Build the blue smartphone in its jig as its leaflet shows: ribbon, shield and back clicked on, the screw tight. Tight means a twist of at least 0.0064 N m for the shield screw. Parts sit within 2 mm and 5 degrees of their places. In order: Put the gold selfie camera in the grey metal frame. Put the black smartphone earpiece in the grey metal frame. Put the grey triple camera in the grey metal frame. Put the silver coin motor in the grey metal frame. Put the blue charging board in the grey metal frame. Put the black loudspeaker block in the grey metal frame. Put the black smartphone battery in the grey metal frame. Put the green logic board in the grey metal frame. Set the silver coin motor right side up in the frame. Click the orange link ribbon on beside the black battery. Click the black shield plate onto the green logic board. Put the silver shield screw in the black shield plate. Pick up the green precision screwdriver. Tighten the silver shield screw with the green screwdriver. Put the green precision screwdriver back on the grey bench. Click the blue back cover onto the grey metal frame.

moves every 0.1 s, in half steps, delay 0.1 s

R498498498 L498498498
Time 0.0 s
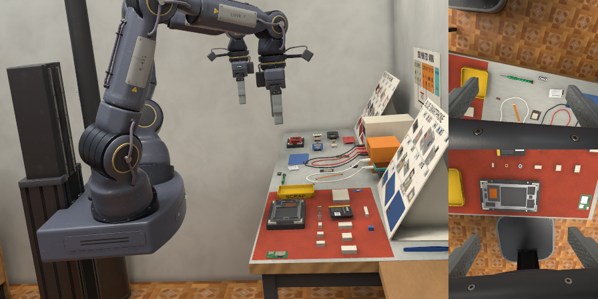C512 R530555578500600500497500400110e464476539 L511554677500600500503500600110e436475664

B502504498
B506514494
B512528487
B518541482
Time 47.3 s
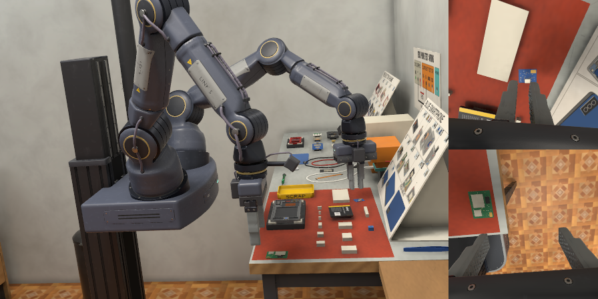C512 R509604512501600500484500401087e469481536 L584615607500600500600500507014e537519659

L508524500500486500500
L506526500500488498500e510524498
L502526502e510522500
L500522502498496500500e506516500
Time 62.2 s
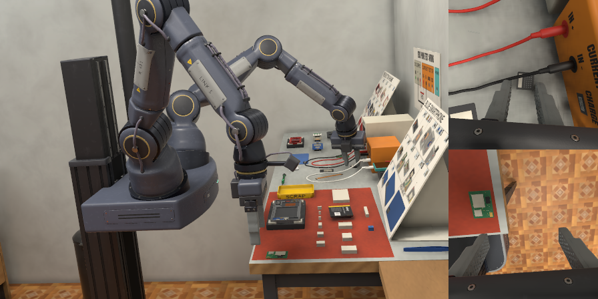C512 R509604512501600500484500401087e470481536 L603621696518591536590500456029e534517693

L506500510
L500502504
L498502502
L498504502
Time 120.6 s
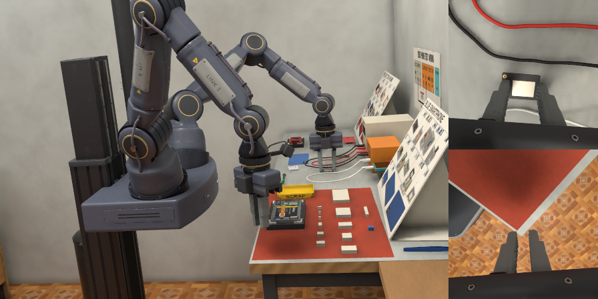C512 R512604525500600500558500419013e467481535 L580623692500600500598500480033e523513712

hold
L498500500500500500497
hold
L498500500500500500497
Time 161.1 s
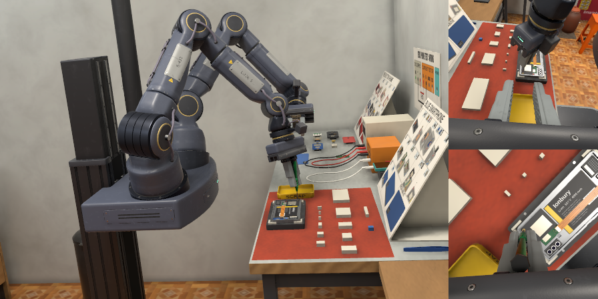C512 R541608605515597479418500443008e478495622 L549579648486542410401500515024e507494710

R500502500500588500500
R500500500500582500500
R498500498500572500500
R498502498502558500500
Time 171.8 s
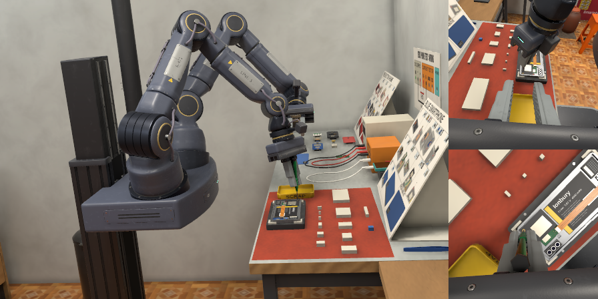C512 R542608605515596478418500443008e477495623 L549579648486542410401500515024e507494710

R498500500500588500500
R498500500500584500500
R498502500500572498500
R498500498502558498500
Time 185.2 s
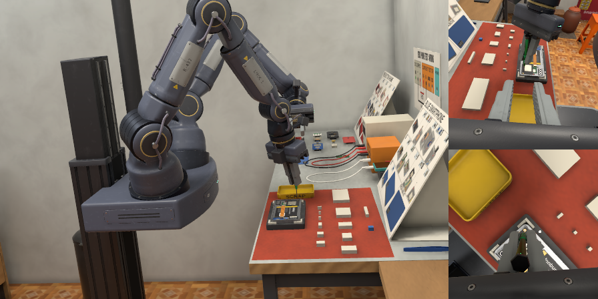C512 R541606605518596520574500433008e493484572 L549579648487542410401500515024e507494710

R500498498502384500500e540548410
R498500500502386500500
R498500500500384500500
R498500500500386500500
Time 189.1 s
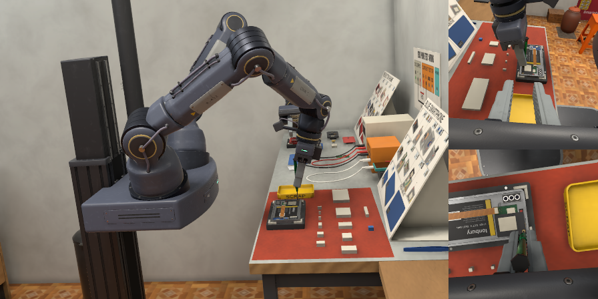C512 R542607605473596505520501598008e514509552 L549579648486542410401500515024e507494710

hold
hold
hold
R498500498502514500500
R498500498502530500500
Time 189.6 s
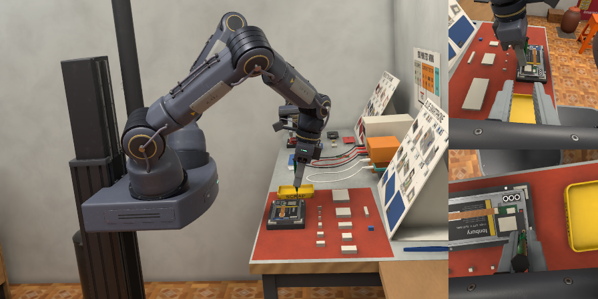C512 R542607605473596505521501598008e514509551 L549579648486542410401500515024e507494710

R496500498502548500500
R496500500500564500500
R496500500500576500500
R496500500500582502500
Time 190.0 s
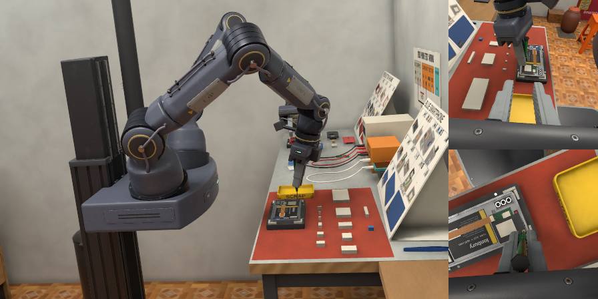C512 R542607605477596514550499586008e512506549 L549579648486542410401500515024e507494710

R496500500500586502500
R496500500500586502500
R496500500500586500500
R496500500500584500500
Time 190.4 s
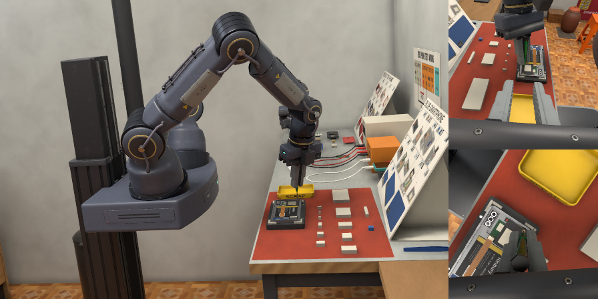C512 R542607605489596525591500542008e506500548 L549579648486542410401500515024e507494710

R498500500500586502500
R498500500500586502500
R498500500500588502500
R496500500500588500500e474464574
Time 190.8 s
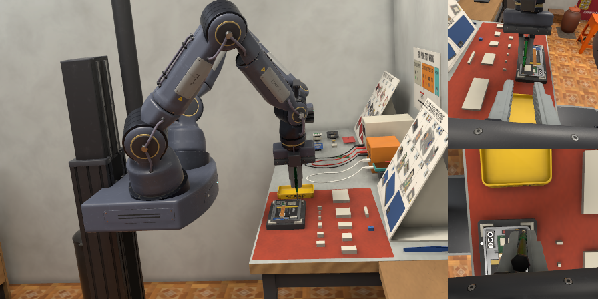C512 R542607605507596526597500474008e499490558 L549579648486542410401500515024e507494710

R498500500500588500500
R498500500500586500500
R498500500502586502500
R496500500502588500500
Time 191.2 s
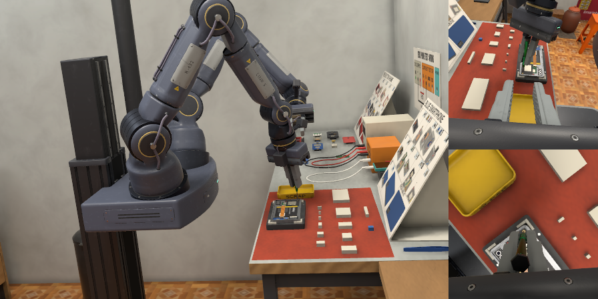C512 R542607605522596517563500422008e492484576 L549579648486542410401500515024e507494710

R496500500500586500500
R498502500500588502500
R498502500500586502500
R498500500500588500500e458526614
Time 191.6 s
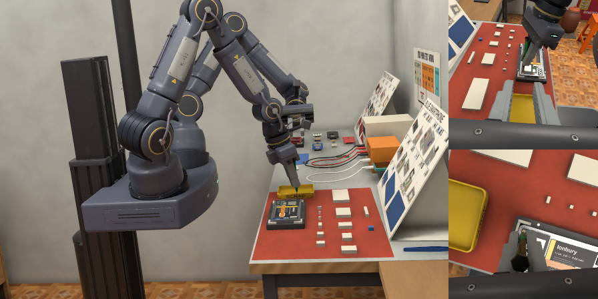C512 R542607605527596504514500401008e487483593 L549579648486542410401500515024e507494710

R498500500500586500500
R498500500500586500500
R498502500500588500500
R498500500500588498500
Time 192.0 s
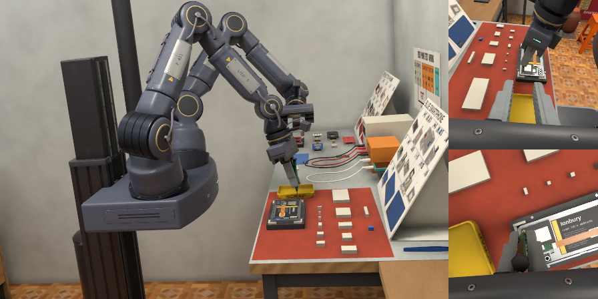C512 R542607605524596487453500412008e478490615 L549579648486542410401500515024e507494710

R498500498502586498500
R498502498502586500500
R498502498502586500500
R498500500500586500500
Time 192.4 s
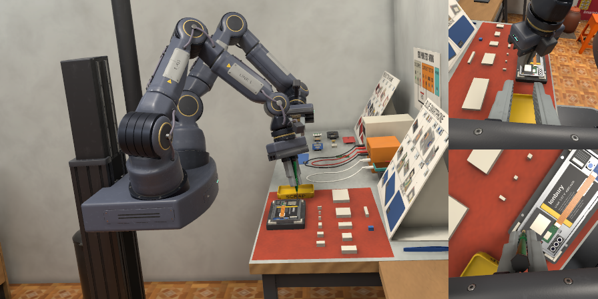C512 R542607605510596475407500464008e476502631 L549579648486542410401500515024e507494710

R498500500500584500500
R498502498500588500500
R498502498500586498500e528540514
R498500498500586498500
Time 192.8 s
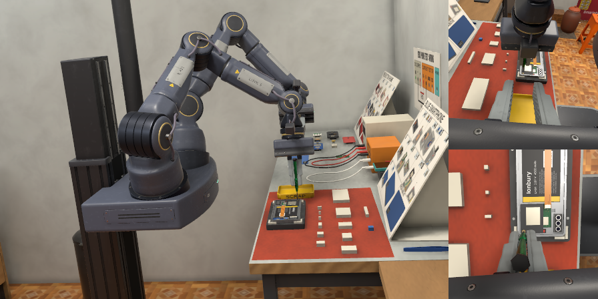C512 R542607605493596473403500525008e481511635 L549579648486542410401500515024e507494710

R498502498500578500500
R498502498502572500500
R498500498502558500500
R496500498500538498500e512512500
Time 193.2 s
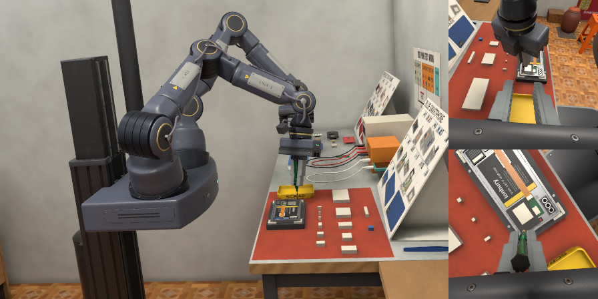C512 R542607605480596481430500572008e486515634 L549579648486542410401500515024e507494710

R496500498500502500500
R496500498500470500500
R496500500500452500500
R496498500500452500500
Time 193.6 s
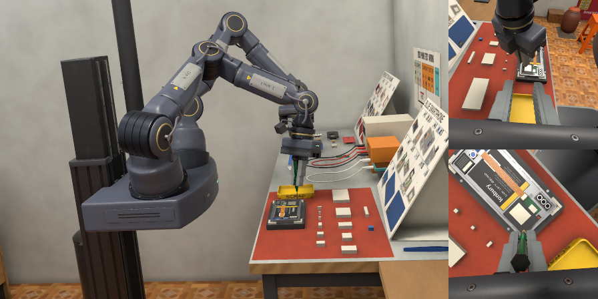C512 R542607605480596480431500572008e486515635 L549579648486542410401500515024e507494710

R498498500502468500500
R498500498502488502500
hold
hold
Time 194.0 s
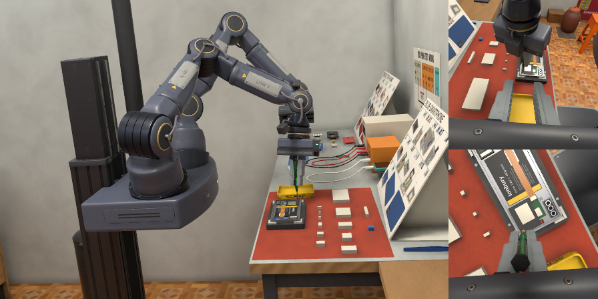C512 R542607605485596477416500554008e483513635 L549579648486542410401500515024e507494710

hold
R498498498
hold
R498496500
R498492500
R496488498
R498490498
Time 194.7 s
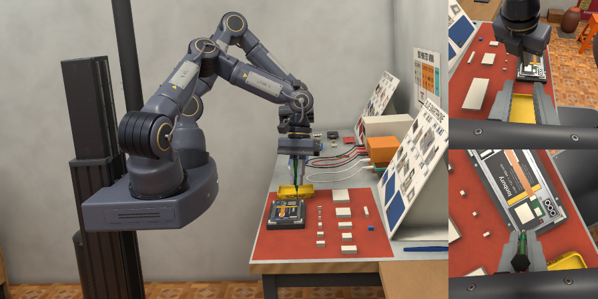C512 R542607605485596477416500554008e483513635 L549579648486542410401500515024e507494710

hold
hold
hold
R498484498500482500505
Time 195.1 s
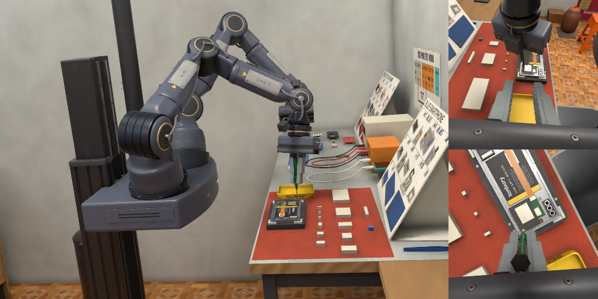C512 R542606605485596477416500554008e483512635 L549579648486542410401500515024e507494710

R500466496500462498500e476478498
R502450498500442498500e462462494
R504444498500430496500e454452486
R504446500500422492500
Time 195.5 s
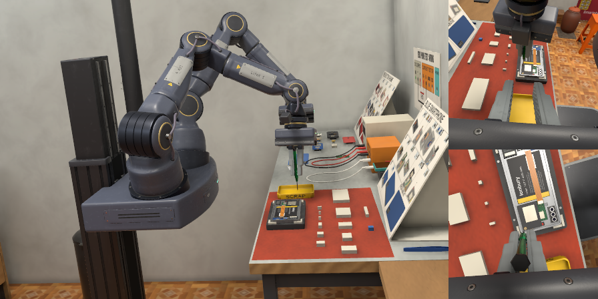C512 R542597605496596473402501520008e476505633 L549579648486542410401500515024e507494710

R504452502500418488500
R504460506502418484500
R506466508506418482500
R504472510510420480500
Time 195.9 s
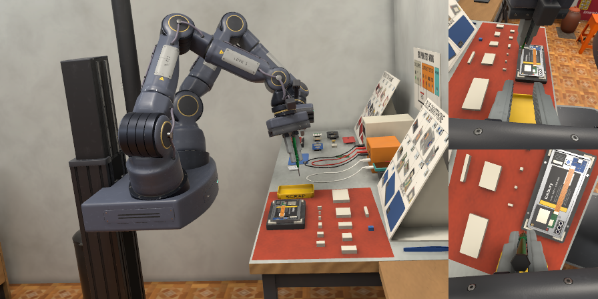C512 R544589606521596480408512462008e465491624 L549579648486542410401500515024e507494710

R502476512514422480500
R500476514518422482500
R498478516520422486500
R496478516522422488500
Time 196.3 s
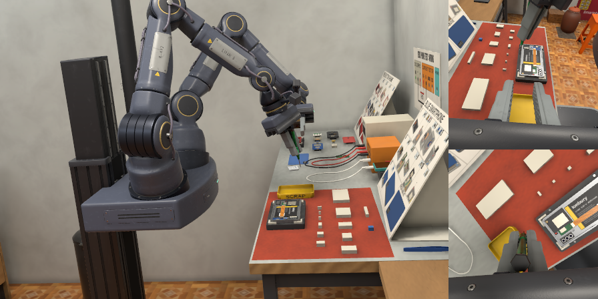C512 R544584609536593504439527425008e464479606 L549579648486542410401500515024e507495710

R494478514522428492500 L498498494
R494480512518442494500 L494500472500500502500
R494486508512458496500 L488500444
R496492504506476498500 L482502412500500504500
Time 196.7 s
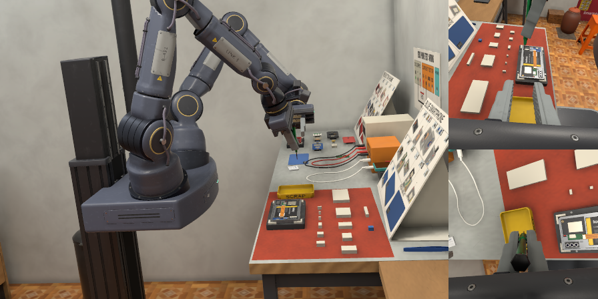C512 R544581612533589533480540411008e471474575 L549579644486542410401500515024e507494709

L480504390
R498498500 L478512382502498502500
L480518394502498502500
L484518420
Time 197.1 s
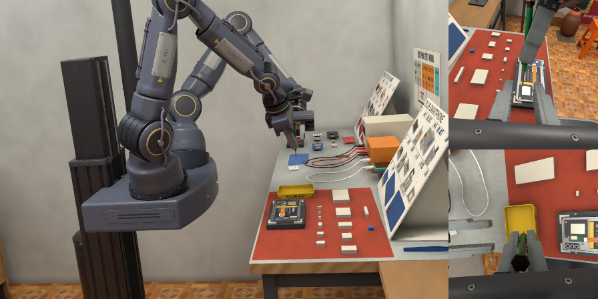C512 R544580613531588536486542410008e473474570 L545582620486543411401497515024e514496702

L490516450500498500495
L494510476
hold
hold
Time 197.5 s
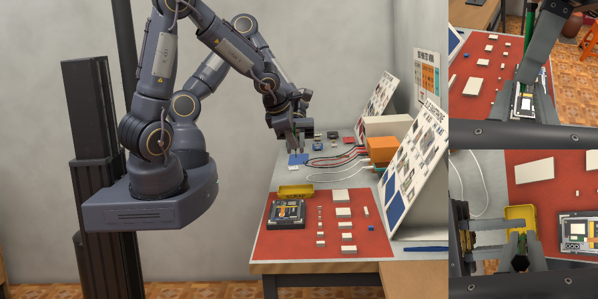C512 R544580613531588536486542410008e473474570 L544584613486543411401497514024e517498700

hold
L498500498500500500495
hold
L498498500500500500495
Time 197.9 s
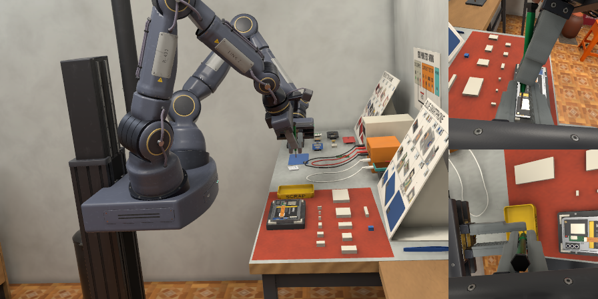C512 R544580612531588536486542410008e473474570 L544584613486542411401497514014e517498700

hold
L498498500500500500497
hold
hold
hold
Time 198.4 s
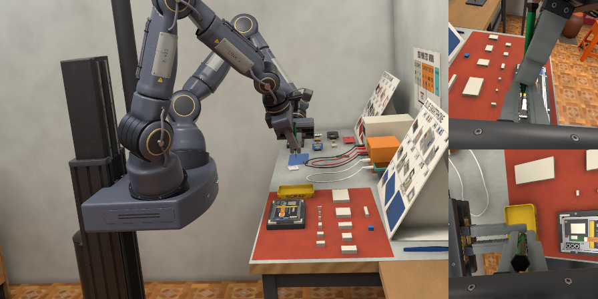C512 R544580613531588536486542410008e473474570 L544584613486543411401497514008e517498700

hold
R498500498500500500516
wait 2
R498498500
hold
R498498500
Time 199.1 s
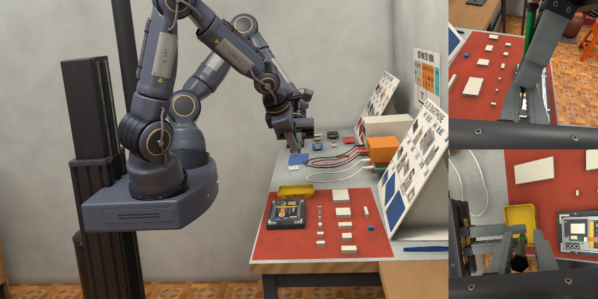C512 R544580613530588536486542410024e473474570 L544584613486543411401497514008e517498700

R494498498
R490496498
R482492500
R474490500
R466486498
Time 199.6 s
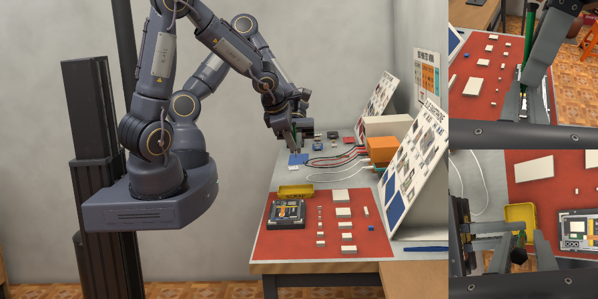C512 R541579613530588536486542410024e470473569 L544584613486542411401497514008e517498700

R462484498
R456492490 L496500502502508498500
R452504476496498504500 L492502508506520498500
R456514444490498508500 L488504516512536496500
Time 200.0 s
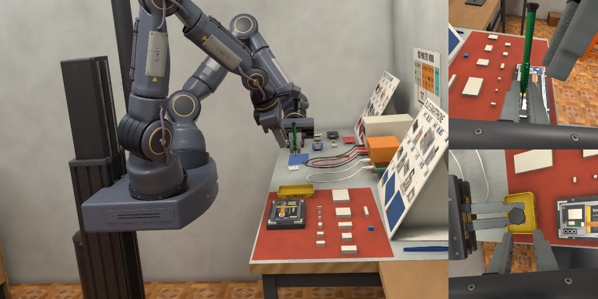C512 R533577611530588536486542410024e463472565 L543584613483543412402497518008e518498698

R468520408484496512500 L486508526516550494500
R478522380480496514500e492500482 L482510534520562490500
R486522368478496516500 L482510538522570488500
R488520368478496516500 L482510542522576484500
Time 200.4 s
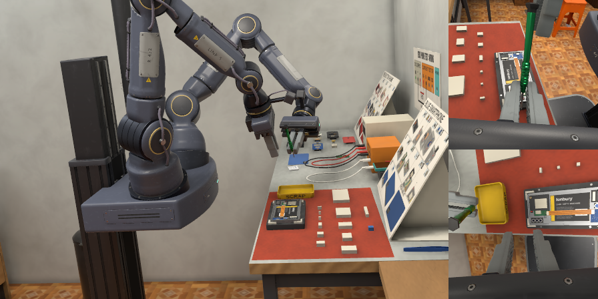C512 R528581592522594527485530406024e460472561 L541586619456554429414498551008e522498691

R488520366478498518500 L484512546520578480500
R490520370478498516500 L486510546518576478500
R490520370478498516500 L488510546514578476500
R490524368480498514500 L492510546510580474500
